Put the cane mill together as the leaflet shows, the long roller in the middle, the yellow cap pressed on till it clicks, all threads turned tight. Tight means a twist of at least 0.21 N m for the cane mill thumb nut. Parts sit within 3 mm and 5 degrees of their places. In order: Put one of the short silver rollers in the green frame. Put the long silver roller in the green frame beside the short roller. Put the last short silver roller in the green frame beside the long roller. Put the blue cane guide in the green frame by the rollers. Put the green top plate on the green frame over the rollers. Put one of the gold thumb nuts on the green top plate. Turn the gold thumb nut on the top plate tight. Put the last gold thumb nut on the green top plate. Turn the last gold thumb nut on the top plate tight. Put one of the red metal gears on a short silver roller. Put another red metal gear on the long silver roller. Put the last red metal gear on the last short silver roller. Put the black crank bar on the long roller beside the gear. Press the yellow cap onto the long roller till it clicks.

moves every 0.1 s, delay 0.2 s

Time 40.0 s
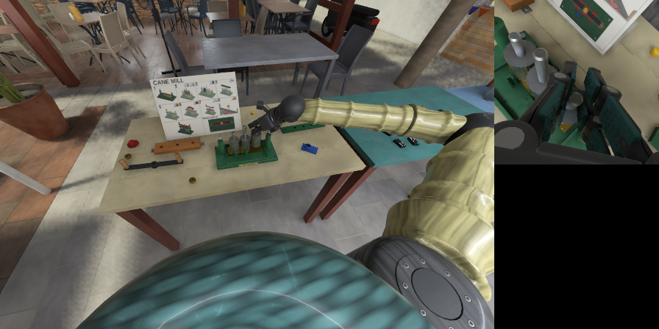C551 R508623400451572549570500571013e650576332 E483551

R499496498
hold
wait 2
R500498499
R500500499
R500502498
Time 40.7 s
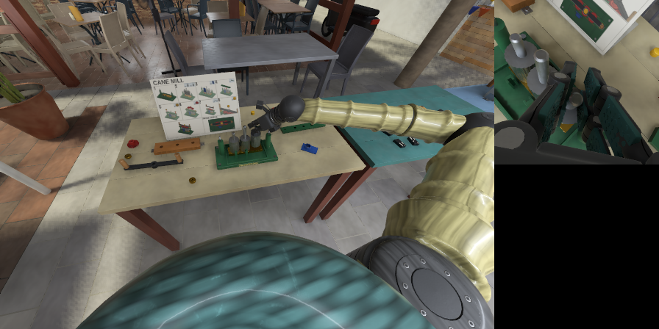C551 R508623400451572549570500571013e650576333 E483551

R500503498
R500502498
R500502499
R500503499
R500503498
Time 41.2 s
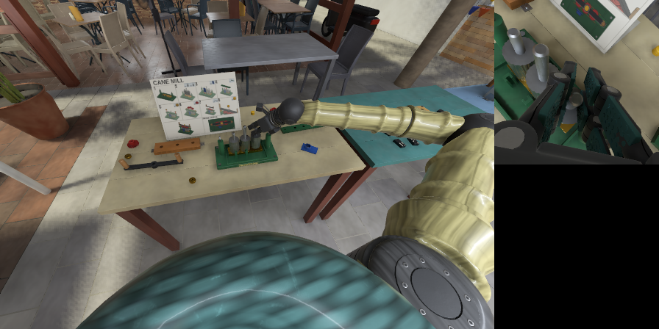C551 R508626400451572549570500571013e650577333 E483551

R500502498
R500502499
R500501499
hold
hold
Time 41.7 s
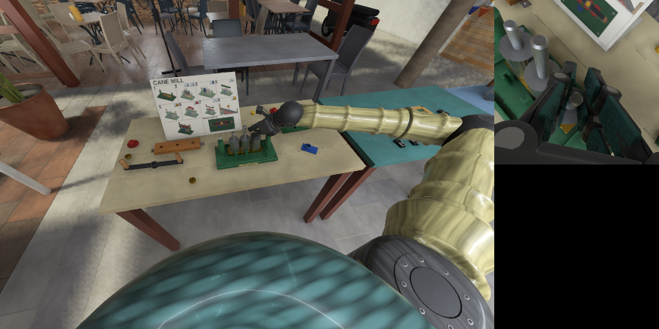C551 R508628400451572549570500571013e650577333 E483551

R500499499
R500499499500500499516
hold
hold
R499500500
R500498499
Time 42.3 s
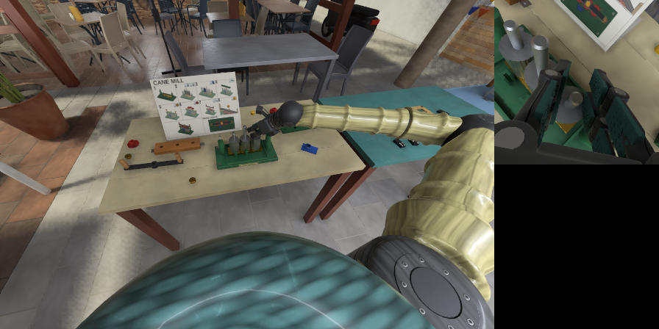C551 R508628400451572549570499571029e649577333 E483551

R504491495
R508484491
R510481490
R508483491
R504490495
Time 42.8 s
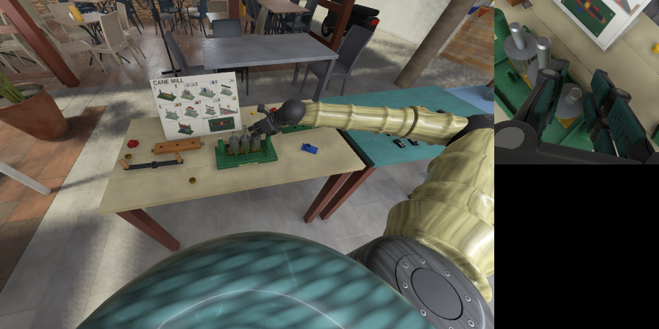C551 R510624397451572549570499571029e652575330 E483551

hold
hold
hold
hold
R500498499
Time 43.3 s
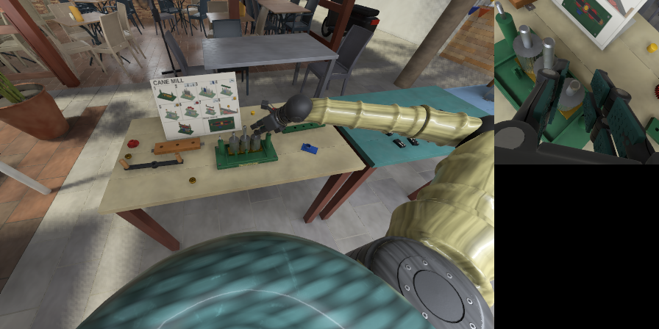C551 R512620396451572549570499571029e654574328 E483551

R500494499e500498500
R499489500e500492500
R499484500e500485501
R499479499e500481500
R500475499e500479500
R500476500e500479500
